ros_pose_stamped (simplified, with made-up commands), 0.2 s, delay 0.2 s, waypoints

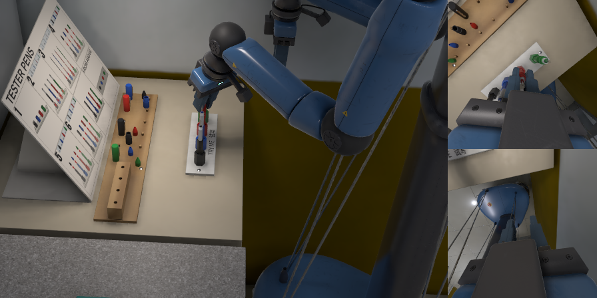R 233 -236 1006, 1 0 -100, 0 -100 0, 30. L 408 -108 962, 22 -26 -94, -77 -64 0, 14. Base. Camera 358 1171 1943, 0 -75 -66, -100 -4 5
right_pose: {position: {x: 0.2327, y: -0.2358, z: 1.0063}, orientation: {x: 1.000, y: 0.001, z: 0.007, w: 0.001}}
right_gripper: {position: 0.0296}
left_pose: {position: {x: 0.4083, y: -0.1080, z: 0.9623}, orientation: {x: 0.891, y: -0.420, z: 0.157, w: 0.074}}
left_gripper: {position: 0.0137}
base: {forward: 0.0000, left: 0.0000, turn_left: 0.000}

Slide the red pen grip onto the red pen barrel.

right_pose: {position: {x: 0.2327, y: -0.2359, z: 1.0063}, orientation: {x: 1.000, y: 0.001, z: 0.001, w: -0.001}}
left_pose: {position: {x: 0.4082, y: -0.1080, z: 0.9622}, orientation: {x: 0.892, y: -0.417, z: 0.159, w: 0.074}}
left_gripper: {position: 0.0237}
base: {forward: -0.0002, left: 0.0000, turn_left: 0.000}
